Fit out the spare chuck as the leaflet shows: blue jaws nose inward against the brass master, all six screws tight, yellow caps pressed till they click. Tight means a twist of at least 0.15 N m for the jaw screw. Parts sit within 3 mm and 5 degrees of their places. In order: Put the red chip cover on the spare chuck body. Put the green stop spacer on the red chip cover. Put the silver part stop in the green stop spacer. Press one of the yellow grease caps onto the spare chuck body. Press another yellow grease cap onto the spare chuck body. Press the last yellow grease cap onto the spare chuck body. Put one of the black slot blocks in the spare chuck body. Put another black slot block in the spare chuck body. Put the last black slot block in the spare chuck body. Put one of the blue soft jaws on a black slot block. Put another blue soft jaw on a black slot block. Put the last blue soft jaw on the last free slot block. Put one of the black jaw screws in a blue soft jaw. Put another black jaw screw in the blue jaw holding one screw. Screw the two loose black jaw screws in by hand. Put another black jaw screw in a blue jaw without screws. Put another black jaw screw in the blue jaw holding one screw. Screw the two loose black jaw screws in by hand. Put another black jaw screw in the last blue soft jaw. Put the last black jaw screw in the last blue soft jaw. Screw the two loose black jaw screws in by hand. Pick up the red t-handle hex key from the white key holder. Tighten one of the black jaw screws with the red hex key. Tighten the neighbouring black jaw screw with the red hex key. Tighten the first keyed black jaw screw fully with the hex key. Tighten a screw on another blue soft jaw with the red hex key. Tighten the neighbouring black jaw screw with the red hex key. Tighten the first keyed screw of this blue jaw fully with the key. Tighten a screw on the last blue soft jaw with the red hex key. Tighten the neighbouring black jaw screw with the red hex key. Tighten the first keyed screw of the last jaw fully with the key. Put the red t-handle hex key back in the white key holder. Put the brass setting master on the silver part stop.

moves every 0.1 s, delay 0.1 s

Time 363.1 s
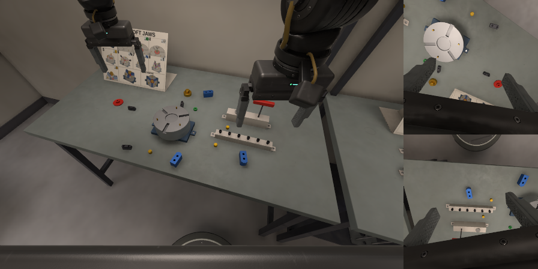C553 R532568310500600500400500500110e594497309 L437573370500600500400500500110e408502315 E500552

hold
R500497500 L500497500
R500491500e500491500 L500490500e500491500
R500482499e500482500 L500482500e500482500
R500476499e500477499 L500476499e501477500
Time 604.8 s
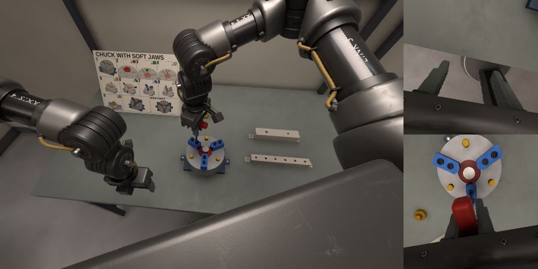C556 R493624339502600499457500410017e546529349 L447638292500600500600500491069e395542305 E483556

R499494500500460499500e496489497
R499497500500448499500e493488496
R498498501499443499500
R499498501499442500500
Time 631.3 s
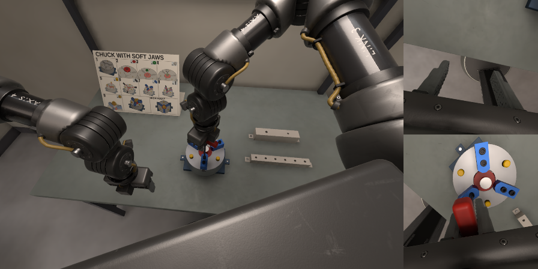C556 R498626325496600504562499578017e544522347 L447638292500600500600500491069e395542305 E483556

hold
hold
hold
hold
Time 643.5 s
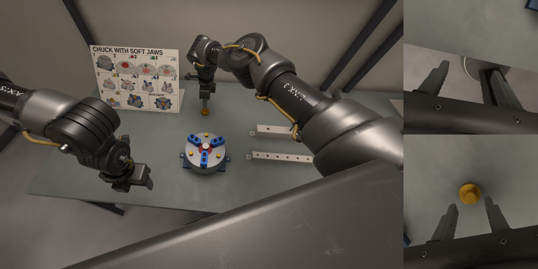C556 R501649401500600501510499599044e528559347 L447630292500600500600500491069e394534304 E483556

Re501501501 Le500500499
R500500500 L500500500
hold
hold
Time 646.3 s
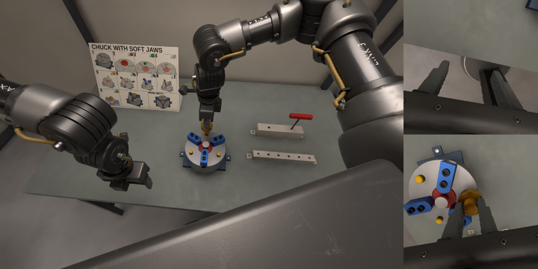C556 R501625344499600501510499599023e556530350 L447629292500600500600500491069e394533304 E483556

R498502464e490498500
R498506480e492504501
R500504493499500500500e496503500
hold
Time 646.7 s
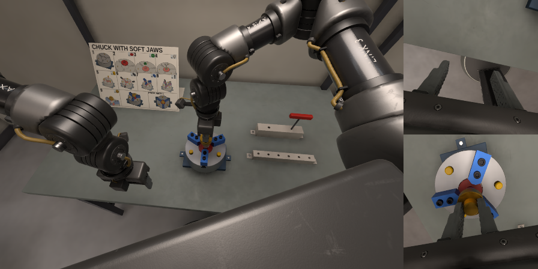C556 R501626334500600500510500599023e553531350 L447629292500600500600500491069e394533304 E483556

hold
R500500499
R499507499
R499513499500500499500
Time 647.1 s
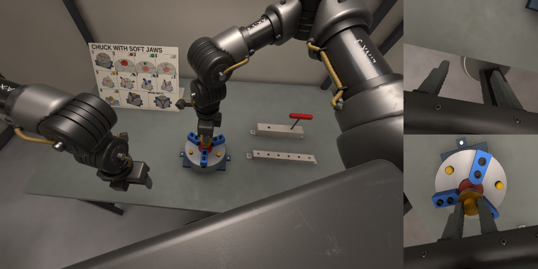C556 R501628334500600500510500599023e553532351 L447629292500600500600500491069e394533304 E483556

R500514500
R500510500
hold
R500500499
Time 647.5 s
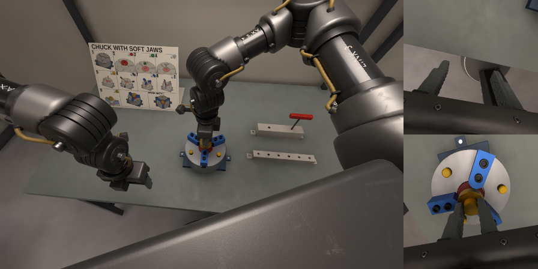C556 R501632334501600500510500599023e552535351 L447629292500600500600500491069e394533304 E483556

hold
hold
R500500500500500500515
hold
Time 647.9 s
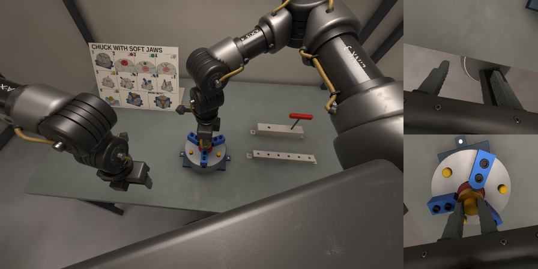C556 R501632334501600500510500599023e552535351 L447629292500600500600500491069e394533304 E483556

hold
hold
R501498499500500500532
R504487500
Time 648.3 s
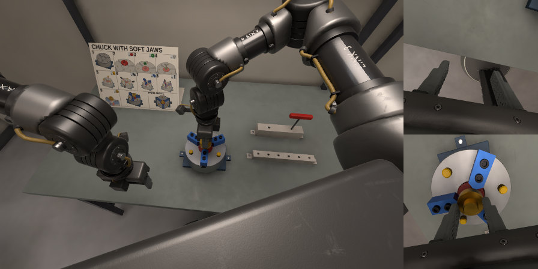C556 R501632334500600500510500599052e552535351 L447629292500600500600500491069e394533304 E483556

R511475501
R530476504
R550485507e554486495
R561491509e563490491
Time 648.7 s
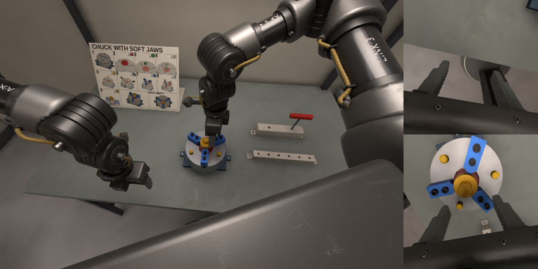C556 R513624336500600500510500599070e566528350 L447629292500600500600500491069e395533304 E483556

R563491509
R562491508500500500500
R561491508
R558491508
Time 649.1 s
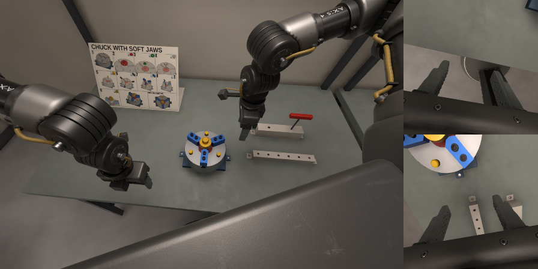C556 R539620339500600500510500600070e595527342 L447629292500600500600500491069e394533304 E483556

R557492508e557502469
R547494506e545501472
R533496504
R517497502
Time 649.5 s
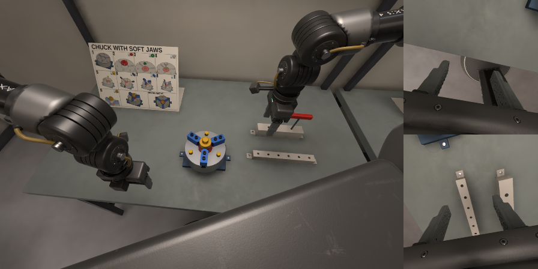C556 R558617342499600500510500600070e614528330 L447629292500600500600500491069e394533304 E483556

hold
hold
hold
hold
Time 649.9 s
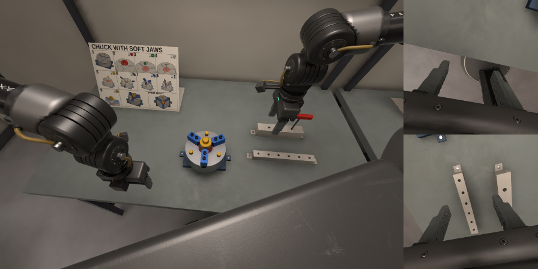C556 R560617342500600500510500599070e616529329 L447629292500600500600500491069e394533304 E483556

hold
hold
hold
hold
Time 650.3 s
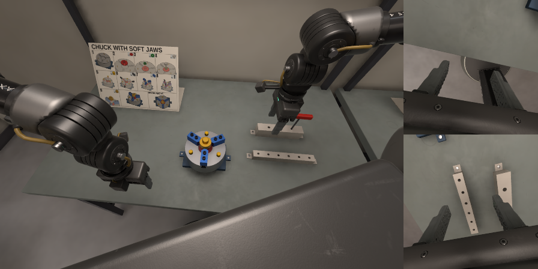C556 R560617342500600500510500599070e616529329 L447629292500600500600500491069e394533304 E483556

hold
R500500500
hold
hold
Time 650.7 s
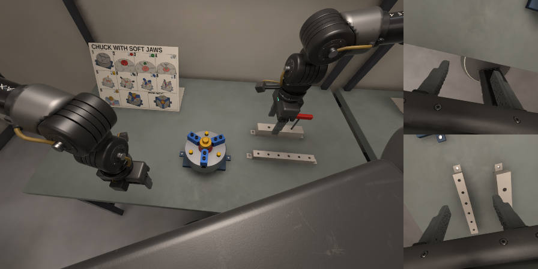C556 R560617342500600500510500599070e616529329 L447629292500600500600500491069e394533304 E483556

hold
hold
hold
hold
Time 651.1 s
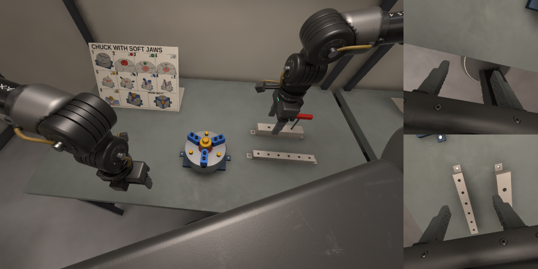C556 R560617342500600500510500599070e616529329 L447629292500600500600500491069e394533304 E483556

done
